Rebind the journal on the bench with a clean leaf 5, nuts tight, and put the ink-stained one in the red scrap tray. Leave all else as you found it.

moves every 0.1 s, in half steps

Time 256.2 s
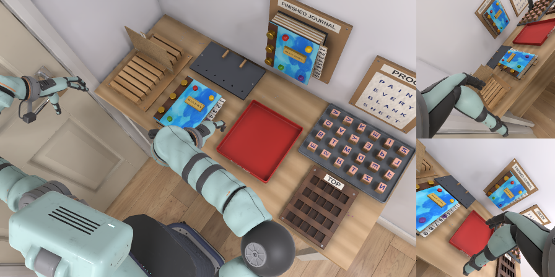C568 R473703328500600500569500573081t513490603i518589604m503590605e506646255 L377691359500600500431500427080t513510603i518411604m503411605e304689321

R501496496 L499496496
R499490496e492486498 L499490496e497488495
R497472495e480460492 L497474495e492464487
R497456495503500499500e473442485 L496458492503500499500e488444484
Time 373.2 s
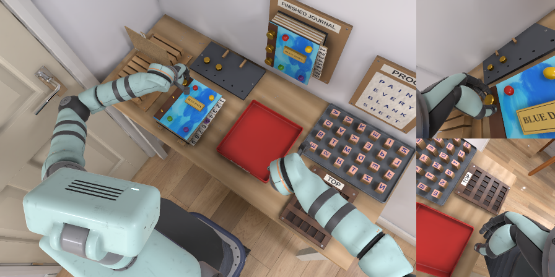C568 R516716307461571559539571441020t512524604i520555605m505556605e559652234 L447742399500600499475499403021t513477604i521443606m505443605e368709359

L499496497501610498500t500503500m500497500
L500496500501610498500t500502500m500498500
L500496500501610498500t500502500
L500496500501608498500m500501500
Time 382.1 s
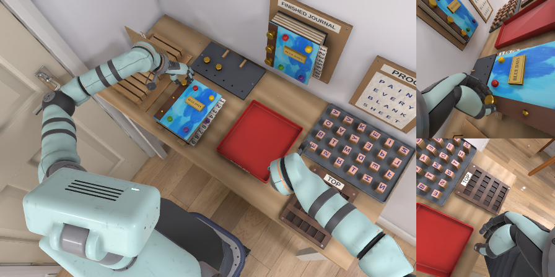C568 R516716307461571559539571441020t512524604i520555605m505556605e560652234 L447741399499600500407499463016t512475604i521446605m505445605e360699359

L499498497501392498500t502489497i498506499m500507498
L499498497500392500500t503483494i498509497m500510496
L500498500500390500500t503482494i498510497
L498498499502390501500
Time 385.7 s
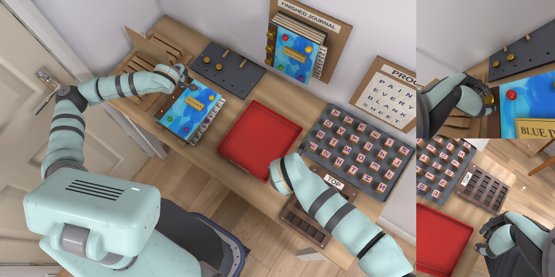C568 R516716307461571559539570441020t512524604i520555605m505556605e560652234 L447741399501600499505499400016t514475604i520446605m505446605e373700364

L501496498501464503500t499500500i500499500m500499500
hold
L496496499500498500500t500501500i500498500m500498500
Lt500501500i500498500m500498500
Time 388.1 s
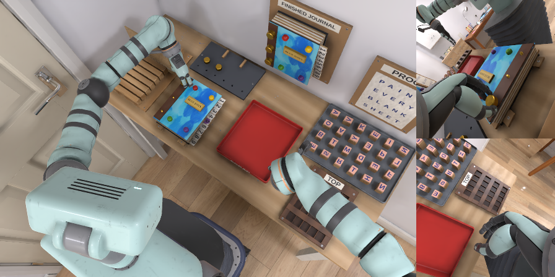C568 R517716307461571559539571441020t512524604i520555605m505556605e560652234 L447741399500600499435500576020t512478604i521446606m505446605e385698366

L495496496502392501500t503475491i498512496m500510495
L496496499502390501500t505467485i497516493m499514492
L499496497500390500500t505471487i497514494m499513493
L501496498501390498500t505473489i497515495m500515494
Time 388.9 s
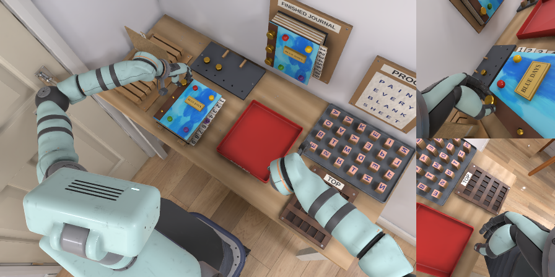C568 R516716307461571559539570441020t512524604i520555605m505556605e560652234 L447741399500600499429499430015t512475604i520447605m505447605e359695361

L499496497502390501500t503489497i499507498m500506498
L501496498502390501500t503490497i499507498m500505498
L501496498502390501500t502491498m500506498
L501496498504418501500t501495499i499503499m500503499
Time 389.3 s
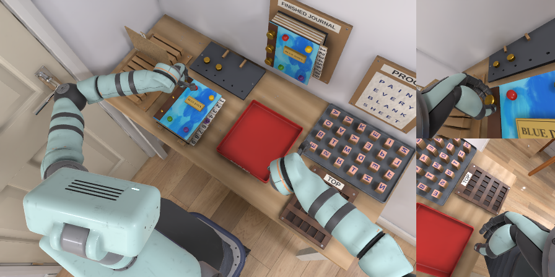C568 R516716307461571559539570441020t512524604i520555605m505556605e560652234 L447741399501600499504499400016t513476604i521446605m505446605e373698364

L501496498504462501500t500499500i499500500m500499500
L499496497500518500500t500500499i500498500
L499496497500572500500t500501500i500498500m500498500
L497498497500600500500t500502500i500498500m500498500
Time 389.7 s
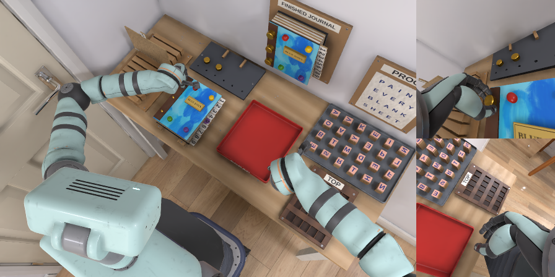C568 R516716307461571559539571441020t512524604i520555605m505556605e560652234 L447741399500600499495499400020t512477604i521444605m505444605e371698364

L499496497500608500500t500503500i500497500m500497500
L500496500501610498500i500497500
L500496500501610498500
L498496499501608498500
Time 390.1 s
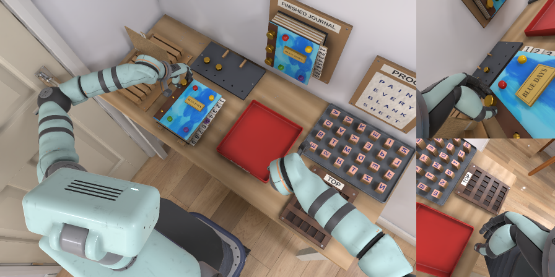C568 R516716307461571559539571441020t512524604i520555605m505556605e560652234 L447741399499600499423499437026t512480604i521441605m505442605e359695360

L498496499499608497500
L500496500498610499500
L503496499500610500500t500501501i499500500
L501496496501610498500
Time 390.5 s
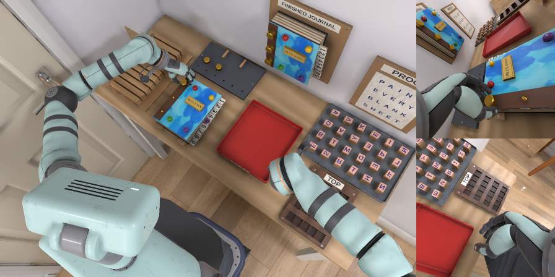C568 R516716307461571559539570441020t512524604i520555605m505556605e560652234 L447741399499600500401499514026t512480604i520441605m505441605e366698362

L501496496499610497500i500501500
L501496496500610500500t501495500i500505500m500505500
L499496496502610501500t501494500i500505500
L499496497501580503500t500494500i500505500m500505500
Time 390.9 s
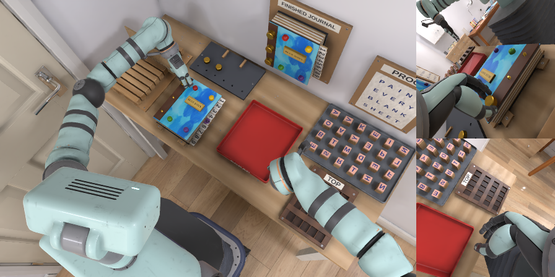C568 R516716307461571559539570441020t512524604i520555605m505556605e560652234 L447741399501600499444501583021t513478605i520444605m505445605e388697366

L501494498501536503500t501489497i499505498m500504498
Lt501478492i499510497m500508496
L497496497t502474489i498511496m499510495
Lt501478492i499510497m499509496
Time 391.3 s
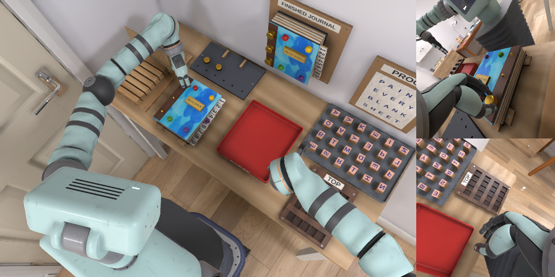C568 R516716307461571559539570441020t512524604i520555605m505556605e560652234 L447741399500600499458501591016t514475604i520446605m505446605e393695367

L499496496501470503500i498511497m499511496
L499496496501426503500m500510496
L497496497500400500500t501481493i498509497m500509497
L497496497501392498500t501483494i499507497m501507497
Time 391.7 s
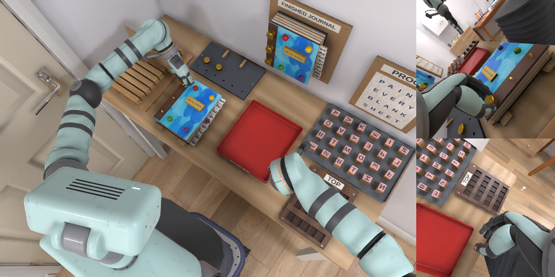C568 R516716307461571559539571441020t512524604i520555605m505556605e560652234 L447741399499600500421499562015t513475604i520447605m504447605e379698365

L499496497501392498500t501487496i499506498m501506498
L499496497500390500500t502489497i499505499m500505498
L499496497500390500500
L499498497503392499500
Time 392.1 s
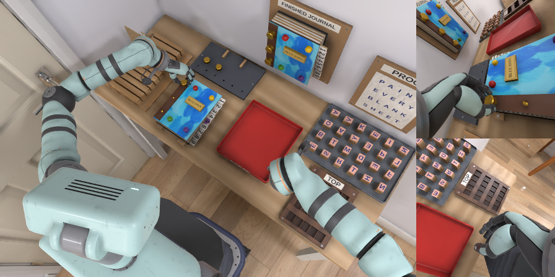C568 R516716307461571559539571441020t512524604i520555605m505556605e560652234 L447741399499600499401499483016t512475604i520446605m505446605e361696361

L499498497503392499500t502490497
L499496497500392500500
L498496499500390500500
L498498499502390501500t503489497i499507498m500507498
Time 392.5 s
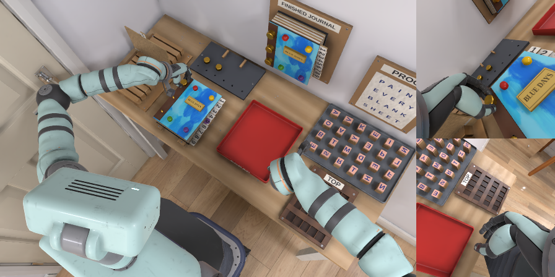C568 R516716307461571559539570441020t512524604i520555605m505556605e560652234 L447741399500600498445499416016t512475604i520446605m505445605e361694362

L498496499502390501500t502488497
L498496499502390501500
L498496499503420503500t500494499i499503499m500503499
L499496497503464503500t499500500i500499500m500499500
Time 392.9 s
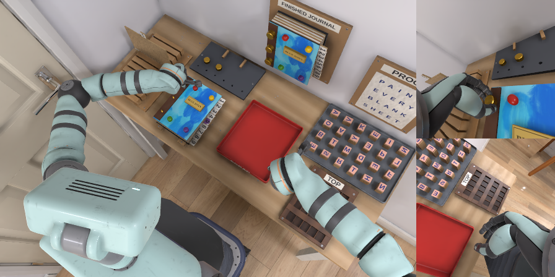C568 R516716307461571559539571441020t512524604i520555605m505556605e560652234 L447741399501600500516500401017t513476605i520446605m505446605e375696365

L499498497499518502500t500501500m500498500
L496498499497572501500i500498500m500498500
L496498499500600500500t500502500i500498500m500498500
L498496499501608498500t500503500i500497500m500497500
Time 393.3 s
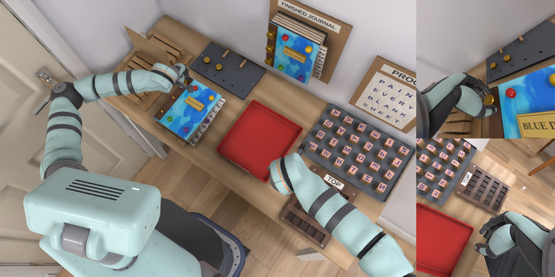C568 R516716307461571559539571441020t512524604i520555605m505556605e559652234 L447741399500600499475499403021t513477605i520443606m505444605e367696363

L498496499501610498500i500497500
L500496500501610498500m500499500
L500496500501610498500
L500496500501610498500
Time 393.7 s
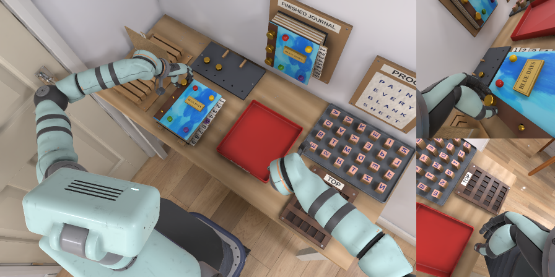C568 R516716307461571559539571441020t512524604i520555605m505556605e560652234 L447741399499600499411499453026t513480605i520440606m505441605e359693361

L500496500499610497500m500499500
L500494500499610497500
L501496498501610498500i500501500
L501496496500610500500t500498500m501501500
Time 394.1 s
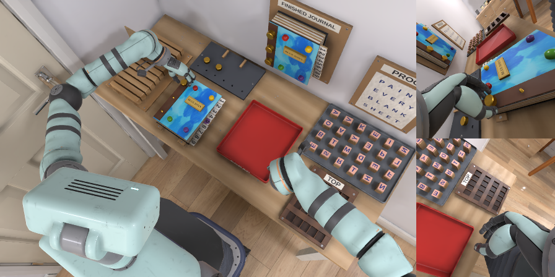C568 R516716307461571559539570441020t512524604i520555605m505556605e560652234 L447741399500600500406500535027t513480605i520440606m505441605e370697364

L501496496500608500500t500494500i500506500m501505500
L501496498502608501500m500505500
L501494498501552503500t500498500i500503500m500503500
L499494496501464503500t500491497i499504498m500503498
